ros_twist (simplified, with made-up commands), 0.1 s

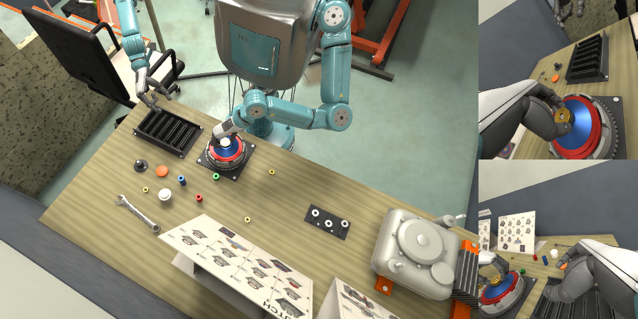R 477 -193 176, 0 79 -62, 100 0 0, 28, tips 15 17 124, 15 76 125, 6 43 74. L 476 56 100, 0 0 -100, -73 68 0, 28, tips 16 -23 124, 25 -65 125, 8 -67 125. Base. Camera 897 343 977, -39 -21 -90, -47 88 -1

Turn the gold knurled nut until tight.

right_twist: {linear: {x: 0.000, y: 0.000, z: 0.000}, angular: {x: 0.00, y: 0.00, z: 0.00}}
right_gripper: {position: 0.028}
right_thumb: {thumb_x: 0.000, thumb_y: 0.000, thumb_z: 0.000}
right_index: {index_x: 0.000, index_y: 0.000, index_z: 0.000}
right_middle: {middle_x: 0.000, middle_y: 0.000, middle_z: 0.000}
left_twist: {linear: {x: 0.000, y: 0.000, z: 0.000}, angular: {x: 0.00, y: 0.00, z: -0.76}}
left_gripper: {position: 0.013}
left_thumb: {thumb_x: 0.000, thumb_y: 0.000, thumb_z: 0.000}
left_index: {index_x: 0.000, index_y: 0.000, index_z: 0.000}
left_middle: {middle_x: 0.000, middle_y: 0.000, middle_z: 0.000}
cmd_vel: {linear: {x: 0.000, y: 0.000}, angular: {z: 0.00}}
